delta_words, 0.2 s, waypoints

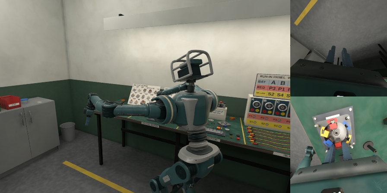R 145 547 1512, -2 100 3, 46 -2 89, 22. L -432 482 1106, -26 96 -4, 27 3 -96, 22. Base. Camera 611, 0 23 97, 100 -2 0

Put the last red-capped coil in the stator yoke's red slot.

R right 1 up 10 tipaway 0 L right 0 B500500500
